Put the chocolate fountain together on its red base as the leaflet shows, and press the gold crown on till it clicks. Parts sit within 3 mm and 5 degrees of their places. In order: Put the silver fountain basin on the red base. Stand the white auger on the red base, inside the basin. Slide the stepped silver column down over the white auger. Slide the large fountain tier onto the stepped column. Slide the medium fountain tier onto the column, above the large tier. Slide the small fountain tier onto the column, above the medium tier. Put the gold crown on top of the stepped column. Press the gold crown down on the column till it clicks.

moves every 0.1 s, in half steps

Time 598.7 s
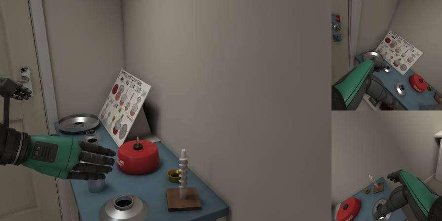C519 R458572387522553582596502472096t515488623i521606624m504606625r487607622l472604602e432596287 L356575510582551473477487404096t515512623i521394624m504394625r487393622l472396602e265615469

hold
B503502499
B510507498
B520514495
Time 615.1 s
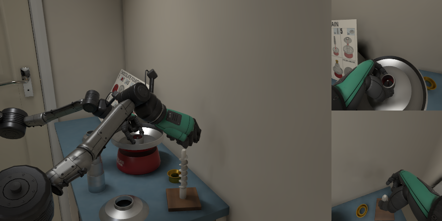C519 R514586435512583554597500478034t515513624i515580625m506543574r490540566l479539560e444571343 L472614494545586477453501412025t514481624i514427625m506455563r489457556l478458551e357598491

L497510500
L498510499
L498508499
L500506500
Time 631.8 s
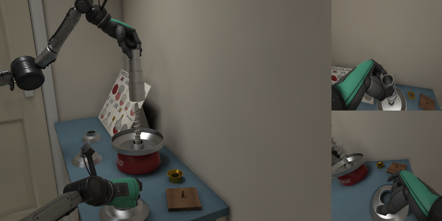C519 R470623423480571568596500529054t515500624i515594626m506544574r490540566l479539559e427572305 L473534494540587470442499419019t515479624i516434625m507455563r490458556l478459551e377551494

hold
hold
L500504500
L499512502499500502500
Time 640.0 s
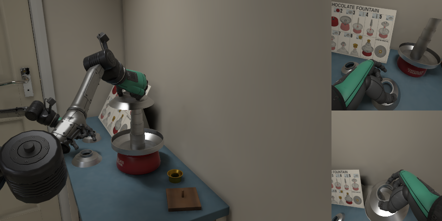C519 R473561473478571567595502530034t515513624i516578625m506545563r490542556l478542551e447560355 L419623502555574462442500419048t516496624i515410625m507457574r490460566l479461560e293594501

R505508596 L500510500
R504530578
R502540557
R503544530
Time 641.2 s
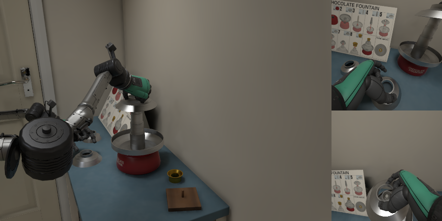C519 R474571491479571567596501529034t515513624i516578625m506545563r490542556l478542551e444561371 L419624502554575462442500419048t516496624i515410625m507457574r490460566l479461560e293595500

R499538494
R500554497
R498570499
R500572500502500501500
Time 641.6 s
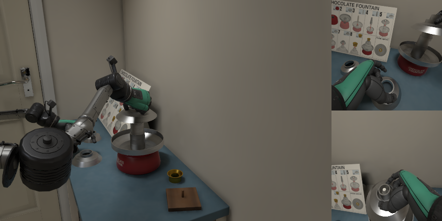C519 R474583491478571567596502529034t515513624i516578625m506545563r490542556l478542551e444566369 L419624502554575462442500419048t516496624i515410625m507457574r490460566l479461560e293595500

R500560500
R501544498
R498522499
R498512499t504528494i502474494r500501499
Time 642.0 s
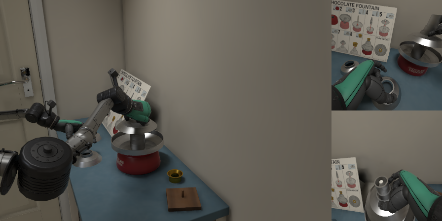C519 R474591491478570568596502529034t515513624i516578625m506545563r490542556l478542551e443571368 L419624502554575462442500419048t516496624i515410625m507457574r490460566l479461560e293595500

hold
hold
hold
Rt501527495
hold
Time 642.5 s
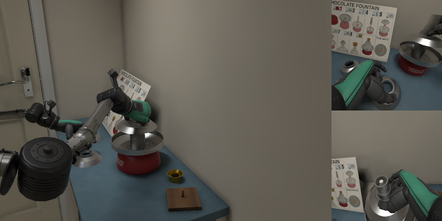C519 R474591491478570568596502529034t517513624i515579625m506545563r490543555l478542550e443571368 L419624502554575462442500419048t516496624i515410625m507457574r490460566l479461560e293595500

hold
R498496499
hold
hold
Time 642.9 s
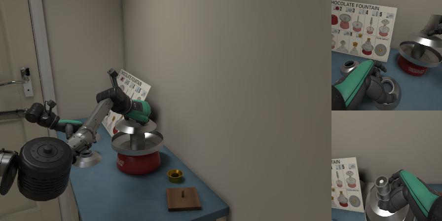C519 R474591491478570568596502529034t516513624i515578625m506545563r490543555l478542550e443571368 L419624502554575462442500419048t516496624i515410625m507457574r490460566l479461560e293595500

hold
Rt500527494
R501502498500500497500
R501506498499500494500
R501510498
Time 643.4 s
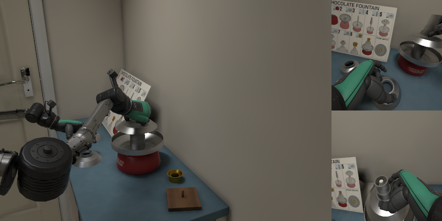C519 R474592491480571567596500529034t515513624i515579625m506545563r490543555l478542550e443571368 L419624502554575462442500419048t516496624i515410625m507457574r490460566l479461560e293595500

R500510500
R500512500
R500514500
R500512500
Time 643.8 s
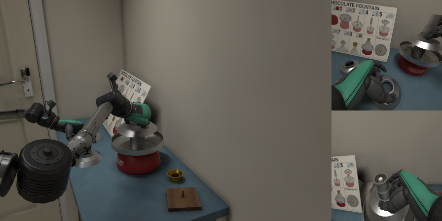C519 R474594491480571567596500529034t515513624i515578625m506545563r490543555l478542550e443572368 L419624502554575462442500419048t516496624i515410625m507457574r490460566l479461560e293595500

R498510499
R498510499
R498512499
R500512500
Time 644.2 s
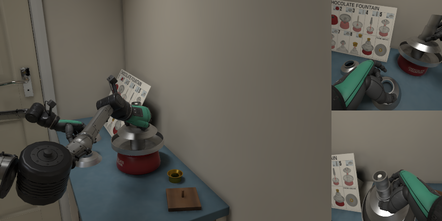C519 R474596491480571567596500529034t515513624i515579625m506545563r490543555l478542550e443573368 L419624502554575462442500419048t516496624i515410625m507457574r490460566l479461560e293595500

R500510500
R500510500
R500510500
R500512500
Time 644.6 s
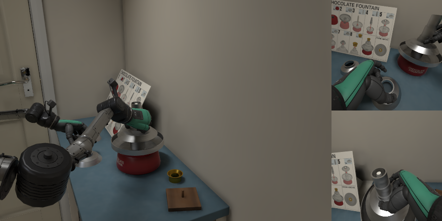C519 R474599491480571567596500529034t514513624i515579625m506545563r490543555l478542550e442574368 L419624502554575462442500419048t516496624i515410625m507457574r490460566l479461560e293595500

R500510500
R498512499
R500510500
R500510500
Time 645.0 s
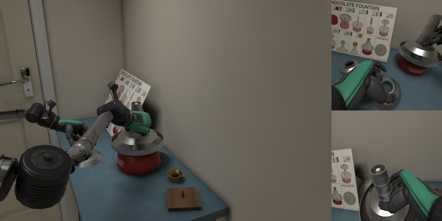C519 R474601491480571567596500529034t514513624i515579625m506545563r490543555l478542550e442575368 L419624502554575462442500419048t516496624i515410625m507457574r490460566l479461560e293595500

R500508500
R501506498
R501502498
hold
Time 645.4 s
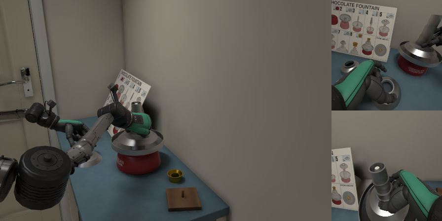C519 R474603491480571567596500529034t515513624i515579625m506545563r490543555l478542550e442575368 L419624502554575462442500419048t516496624i515410625m507457574r490460566l479461560e293595500

hold
Rt500521497i502480497 L502510501t500496500i500503500
R500498500501500498500t500507500i501493500 L502522501499500502500t500494500i500505500
Rt500499500i500501500 L502534501t500494500i500505500
R500500497t500499500i500501500 L500536500t500495500i500505500
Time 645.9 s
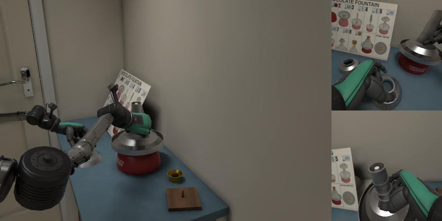C519 R474603491480571568596499529036t515511624i515580626m506545563r490543555l478542550e442576368 L419628502554575461442499419040t516491624i515415625m507457574r490460566l479461560e293596500

Rt500499500i500501500 L500530500t500495500i500505500
Rt500498500i500502500 L500518500i500505500
Rt500495500i500505500m500500502r500499501l500499501 L500508500t500497500i500505500
Rt500491500i500511500m500499506r500499502l501497503 Lt500496500i500505500
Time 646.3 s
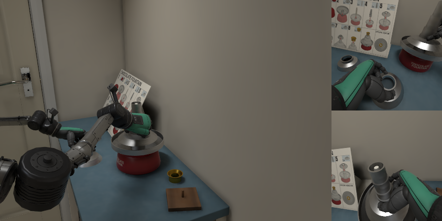C519 R474603490480571568596499529041t515509624i515583626m506545563r490543556l478542551e442576367 L419633502554575461442499419033t516487624i515421625m507457574r490460566l479461560e293598498

Rt500493500i500508500r500499505l500499504 Li500505500
R500498500m500500506r500499504l500499503 Lt499500500i500501500
Rm500500506r500499506l501499505 Lt500490499i501510498m500500498r500500499l500499499
Rr500499505l501499504 Lt501480497i502519496m500500497r500500497l500500497
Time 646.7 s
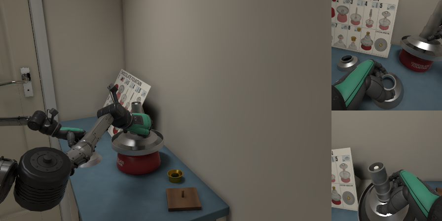C519 R474603490480571568596499529051t515502624i515591626m506544571r490541561l478539556e442576367 L419633502554575461442499419030t515485624i515424625m507457574r490460566l479461559e293598498

Rt500501500r500499504l501500504 Lt502474495i503525494m500500497l501500497
Rm500500502r500500502 Lm500500497r500500497l501500497
Rl500500501 Lt502473494i502526494m500500497r500500497l501499497
Lm500500497
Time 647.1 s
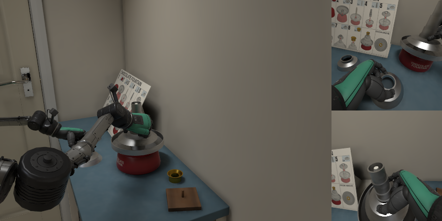C519 R474603490480571568596499529050t515502624i515591626m506544574r490540565l479539559e442576367 L419633502554575461442499419028t515484624i516425625m507457570r490460562l479461556e293598498

Lm500500497r500500497l500500498
Lm500500497l500500498
R499502502m499500501 Lm500500497r500499497l500500498
hold
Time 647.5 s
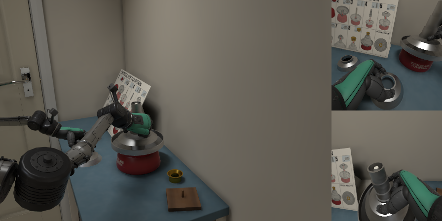C519 R474603490480571568596499529050t515502624i515591626m506544575r490540566l479539559e442576367 L419633502554575461442499419028t515484624i514425625m507457566r490460558l479460553e293598498

Lm500499498l500499499
hold
Lm500499498r500499499l500499499
R502490491t500498500i500502500m501500500 L500488500
R507476478 L503466500
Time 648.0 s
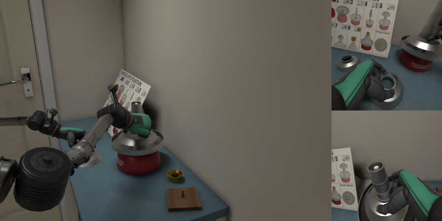C519 R474603490480571568596499529050t515502624i515591626m506544575r490540566l479539559e442576367 L419633502554575461442499419029t515484624i514425625m507455563r490458557l478459551e293598498

R517460458497502500500 L510436497500498500500r499499499l500499499
R528452439494504501500m500500499 L521412496
R544464428488506499500 L529396494500498500500e543488530
R565492424484510498500 L535390494502496501500e557490530
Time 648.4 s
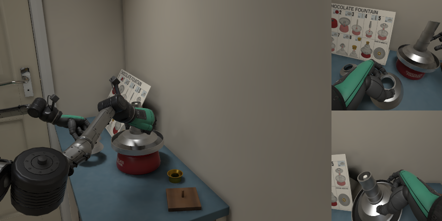C519 R480595479482573565597500526053t515500624i515593626m506544574r490540566l479539559e445571359 L423616501554575462443499418029t515484624i514425625m507455563r490457556l478458551e298596502

R578520429480512497500 L539392494
R585538434478514496500 L543390492500496500500
R583552440478516496500 L545392494498496499500
R581558446478516496500 L549392492500496500500
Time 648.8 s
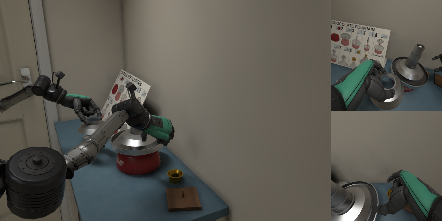C519 R496602465490582556599501517053t515500624i515593626m506544574r490540566l479539559e445569354 L431595500555575464446499416029t515484624i514425625m507455563r490457556l478458551e314595507

R579564452478516496500 L552396491500496500500
R575568456478514496500 L557398490500494500500
R566568462481514496500 L563402490
R552562471485510496500 L568404489501496498500
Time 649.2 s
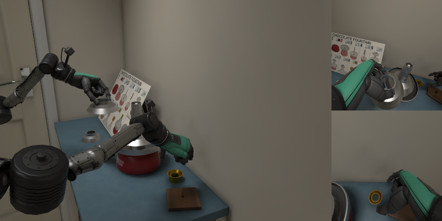C519 R510614456496589545600501508053t515500624i515593626m506544574r490540566l479539559e445570359 L441577498556575465448499414029t515484624i514425625m507455563r490457556l478458551e336590508

R534554481490508497500 L575412486501496498500t501473494i504526493
R517542490 L584422485501494498500
R505528496 L592448484
R501514498 L595484484501496498500
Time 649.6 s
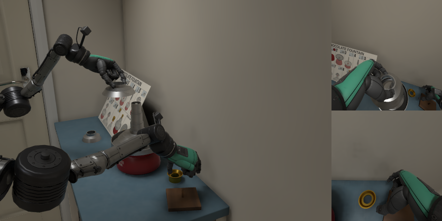C519 R516624453499592540600500504053t515500624i515593626m506544574r490540566l479539559e444572362 L460560496557575467451499413029t514484624i515425625m507455563r490457556l478458551e357580504

R500506500 L582522487498496499500
L557548490498496499500e522506481
L531556496
L512550501
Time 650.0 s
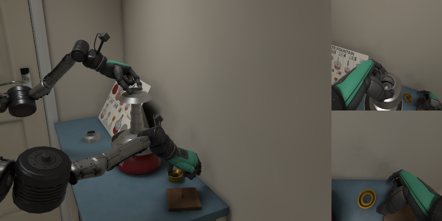C519 R516625453499592540600500504053t515500624i515593626m506544574r490540566l479539559e444573362 L472567493557575468452499412029t514484624i515425625m507455563r490457556l478458551e363580500

L502532501
hold
L498504499
hold
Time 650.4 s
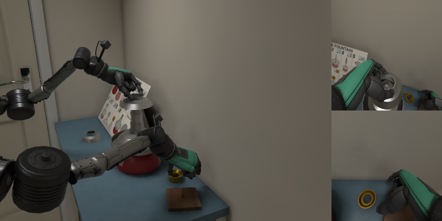C519 R516625453499592540600500504053t515500624i515593626m506544574r490540566l479539559e444572362 L473571493558575468453499412029t514484624i515425625m507455563r490457556l478458551e362582500

hold
hold
hold
Rt500498500i501502500m500500504
Rt500495500i504507500m499504522
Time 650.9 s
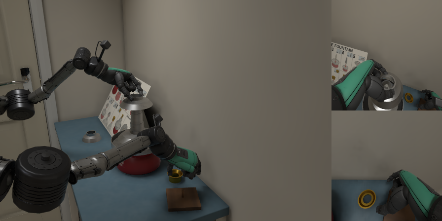C519 R516625453499592540600500504055t515499624i516594626m506543578r490540566l479539559e444572362 L473571493558575468453499412029t514484624i515425625m507455563r490457556l478458551e362582500

Rt500491499i506510499m498527543
Rt500490499i507509499m500552543
Ri505506499m501554525 Lt503473494
Rm502533505
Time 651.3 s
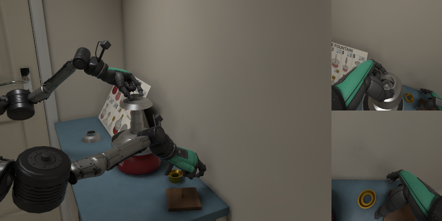C519 R516625453499592540600500504096t515488623i523606624m506597626r490540566l479539559e444572362 L473571493558575468453499412029t514484624i515425625m507455563r490457556l478458551e362582500

Rm501515500
hold
Rm500503500
Rt500507501i500497501m500497500 L500500500
Rt500509501i500491501m500491500 L500508500
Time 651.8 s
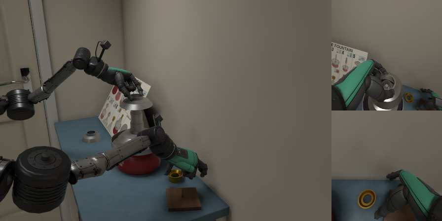C519 R516625453499592540600500504096t515490624i524605625m506605625r490540566l479539559e444572362 L473571493558575468453499412029t514484624i515425625m507455563r490457556l478458551e362582500

Rt500508501i500489501m500488500 L499518502
Rt500506500i500497500m500495500 L499534502
Ri500497499m500496500 L499542502
Rt500506501i500498500 L500544500
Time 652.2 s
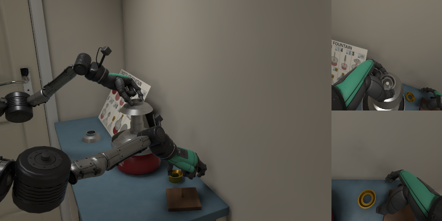C519 R516625453499592540600500504081t515500624i524596626m506595625r490540566l479539559e444573362 L473577494558575468453499412029t515484624i515425625m507455563r490457556l478458551e360585499

Rt499500500i500500499 L500534500
Rt500499500i500499500 L500520500
Ri500499500 L498508499499498502500t504473494
hold
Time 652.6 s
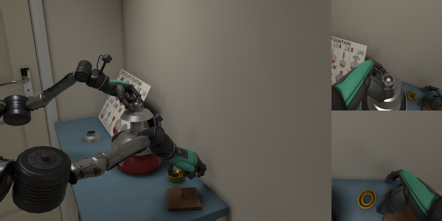C519 R516625453499592540600500504078t515501625i524593625m506593625r490540566l479539559e444572362 L473582494558575468453499412029t515484624i515425625m507455563r490457556l478458551e358588499

hold
hold
L500500500
L498504499503500500500
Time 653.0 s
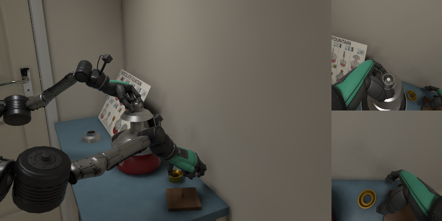C519 R516625453499592540600500504078t515501625i524593625m506593625r490540566l479539559e444572362 L473583494558575468453498412029t516484624i515425625m507455563r490457556l478458551e359588499

L498508499
L498510499
L500510500
L500510500
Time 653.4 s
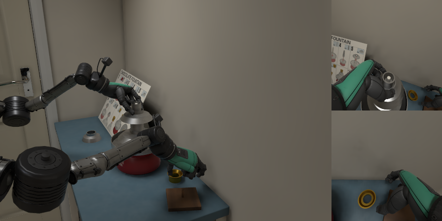C519 R516625453499592540600500504078t515501625i524593625m506593625r490540566l479539559e444572362 L472585494558576469453499412029t516484624i515425625m507455563r490457556l478458551e358588499

L500510500
L498510499
L498510499
L500510500
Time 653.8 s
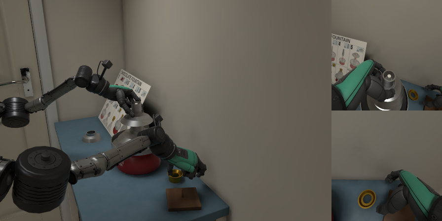C519 R516625453499592540600500504078t515501625i524593625m506593625r490540566l479539559e444572362 L472587494558576469453499412029t516484624i515425625m507455563r490457556l478458551e357589498

L500510500
L500510500
L498510499
L500510500
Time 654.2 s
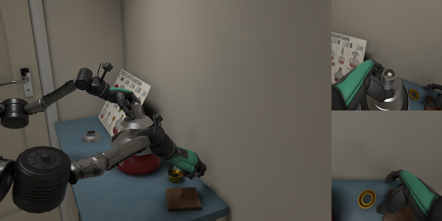C519 R516625453499592540600500504078t515501625i524593625m506593625r490540566l479539559e444572362 L472589494558576469453499412029t516484624i515425625m507455563r490457556l478458551e357590498

L500510500t501473493i503525493
L500508500
L500510500
L499510502e494500505
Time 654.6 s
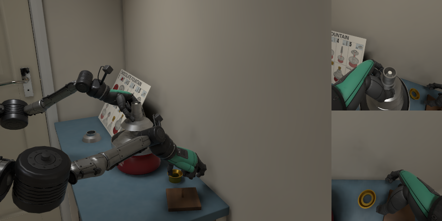C519 R516625453499592540600500504078t515501625i524593625m506593625r490540566l479539559e444572362 L473592494558576469453499412028t516483624i515425625m507455563r490457556l478458551e356591498

L499510502e492500504
L500508500
L500508500
hold
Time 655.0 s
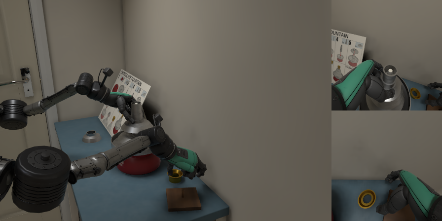C519 R516625453499592540600500504078t515500625i524593625m506593625r490540566l479539559e444572362 L473593494558576469453500412028t516484624i515425625m507455563r490457556l478458551e355591498

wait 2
L500498500t500486498i501513498
Lt500499500i500500501
L497498500t500501500i500499500
Lt500501500i500499500
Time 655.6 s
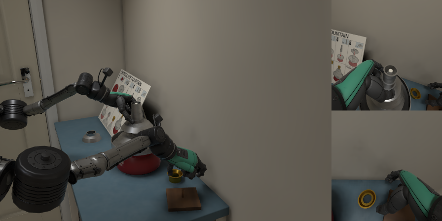C519 R516625453499592540600500504078t515500625i524593625m506593625r490540566l479539559e444572362 L472593494558576469453500412031t515485624i515423626m507455563r490457556l478458551e355592498

Lt500502500i500499500
Lt500502500i500498500
Lt500507500i500492500m500501504r500500503l500502503
Lt500508500i500490500m500501506r500501504l500501503
Lt500506500m500500506r500502507l501502506
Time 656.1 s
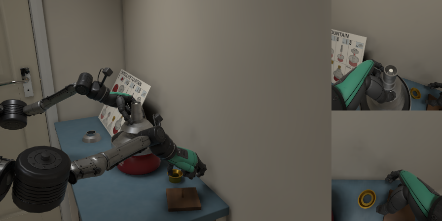C519 R516625453499592540600500504078t515500625i524593625m506593625r490540566l479539559e444572362 L472593494558576469453499412042t515492624i515415626m507456566r490458558l478459553e355592498

Lm500500506l501501503
L489490504t500499500i500500499m500500505r500500503
L476474512t500499500m500500504r500500502l500500502
L460466523r500500502
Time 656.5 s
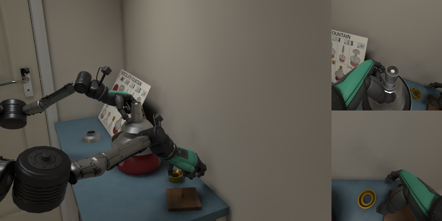C519 R516625453499592540600500504078t515500625i524593625m506593625r490540566l479539559e444572362 L470591495558576469454499411044t515494624i515413625m507456573r490459563l478460557e354591499

L450468533500498500500r500500502
L438486546502492501500l501500502
L428508559500486503500e433502530
L421528568500482503500e420504530
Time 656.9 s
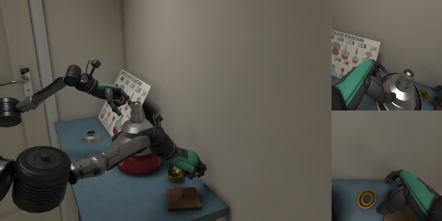C519 R516625453499592540600500504078t515500625i524593625m506593625r490540566l479539559e444572362 L460588502559576472457500410044t515494624i515413625m507456574r490459565l479461559e344591505

L419538574500480503500r500501501
L418544576502480504500
L421544576501478506500
L420546573501476506500
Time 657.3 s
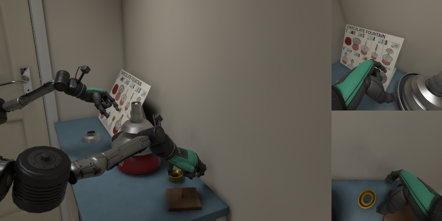C519 R516625453499592540600500504078t515500625i524593625m506593625r490540566l479539559e444572362 L444595517560577481470500405044t515494624i515413625m507456574r490460566l479461560e327592509

L422548574501476506500e420490510
L422552574502476504500e421484508
L425552574500476503500
L424556571500478503500
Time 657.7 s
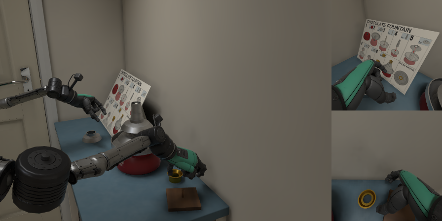C519 R516625453499592540600500504078t515500625i524593625m506593625r490540566l479539559e444573362 L426606534561579492488500401044t515494624i515413625m507456574r490460566l479461560e311590510

L428556569501480506500
L434556561501482506500
L446552552500484503500
L462548537e472490497
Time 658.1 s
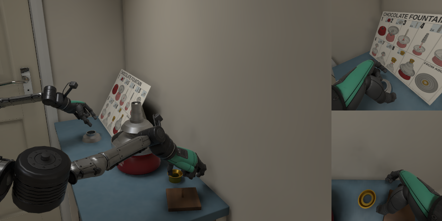C519 R516625453499592540600500504078t515500625i524593625m506593625r490540566l479539559e444572362 L413617547559581500500500400044t515494624i515413625m507456574r490460566l479461560e300587509

L480540520502494501500e488498496
L491528508
L497516500
hold
